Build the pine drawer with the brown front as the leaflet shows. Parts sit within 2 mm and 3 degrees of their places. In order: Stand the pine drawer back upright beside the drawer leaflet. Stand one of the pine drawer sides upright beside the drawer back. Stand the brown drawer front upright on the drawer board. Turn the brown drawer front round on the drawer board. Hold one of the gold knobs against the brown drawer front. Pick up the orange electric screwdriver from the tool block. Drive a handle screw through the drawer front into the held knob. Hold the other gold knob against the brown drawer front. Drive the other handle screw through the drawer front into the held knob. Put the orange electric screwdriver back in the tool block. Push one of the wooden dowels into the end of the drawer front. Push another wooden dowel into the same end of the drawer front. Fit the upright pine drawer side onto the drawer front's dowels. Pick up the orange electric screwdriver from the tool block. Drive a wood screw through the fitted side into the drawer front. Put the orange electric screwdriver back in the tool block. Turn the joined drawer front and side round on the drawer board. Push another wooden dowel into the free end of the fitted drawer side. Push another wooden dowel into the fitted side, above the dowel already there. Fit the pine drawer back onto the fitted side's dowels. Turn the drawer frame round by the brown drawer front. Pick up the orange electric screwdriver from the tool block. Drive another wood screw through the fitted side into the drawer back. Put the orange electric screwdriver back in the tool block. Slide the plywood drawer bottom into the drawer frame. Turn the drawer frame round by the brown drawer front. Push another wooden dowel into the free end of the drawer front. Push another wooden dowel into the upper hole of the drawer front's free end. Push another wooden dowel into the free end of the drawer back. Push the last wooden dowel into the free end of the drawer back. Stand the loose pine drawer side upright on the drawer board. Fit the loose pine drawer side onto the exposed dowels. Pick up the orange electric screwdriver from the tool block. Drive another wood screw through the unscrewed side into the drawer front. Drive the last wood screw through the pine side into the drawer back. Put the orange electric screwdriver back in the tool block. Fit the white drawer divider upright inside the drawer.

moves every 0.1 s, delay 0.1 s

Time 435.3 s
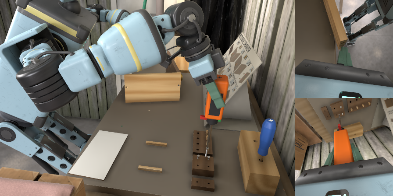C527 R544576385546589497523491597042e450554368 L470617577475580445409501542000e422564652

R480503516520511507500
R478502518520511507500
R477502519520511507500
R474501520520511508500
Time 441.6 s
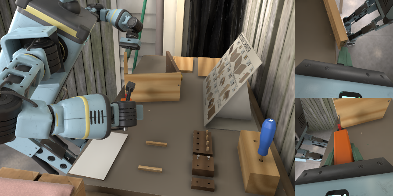C527 R481618447495548588600500505042e422568360 L471617577475580445409501542000e422562652

R499499509 L500500497499500500500
R499499506501499500500 L500500496
R499499506 L500500495
R498499507 L500500494498500500500
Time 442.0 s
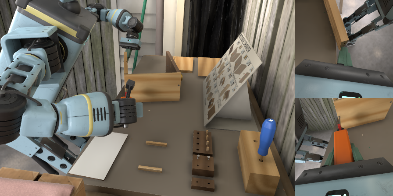C527 R481618450495548588600500505042e424568361 L471617577475580445409501542000e423562652

hold
R497499507
hold
R498499508
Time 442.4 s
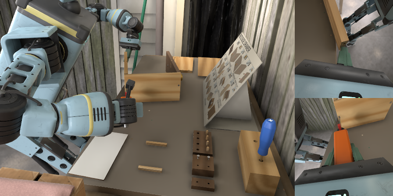C527 R481618450495548588600500505042e424568361 L471617576475579445409500542000e423562652

hold
hold
hold
hold
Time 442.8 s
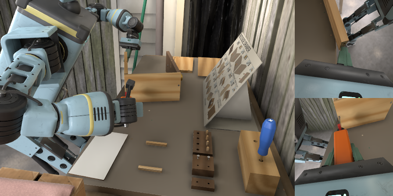C527 R481618451495548587600500505042e424568361 L471617577475580445409500542000e423562652

R497499507
R497499507
hold
R498499507
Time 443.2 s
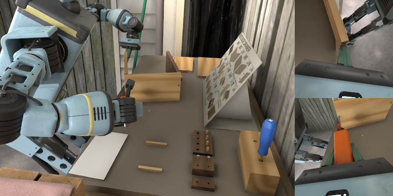C527 R481618451496548587600500505042e424568361 L471617577475580445409500542000e423562652

R498499507
hold
R498499507
hold
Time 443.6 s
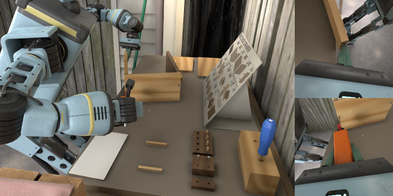C527 R481618451496548587600500505042e424568361 L471617577475580445409500542000e423562652

R497499508
hold
hold
hold
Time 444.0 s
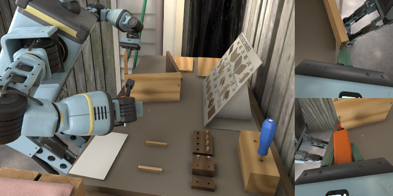C527 R481618451496548587600500505042e424568361 L471617577475580445409500542000e423562652

hold
R498499508
hold
hold
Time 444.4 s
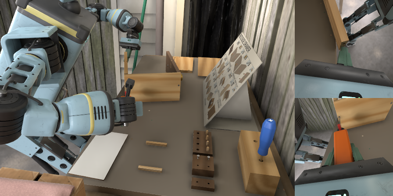C527 R481618452496548587600499505042e424568361 L471617577475580445409500542000e423562652

hold
R497500508
hold
hold
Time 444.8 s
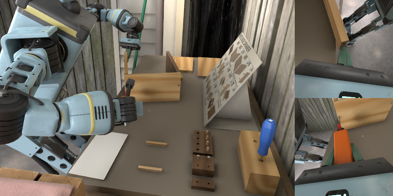C527 R481618452496548587600499505042e425568361 L471617577475580445409500542000e423562652

hold
hold
hold
R497499507
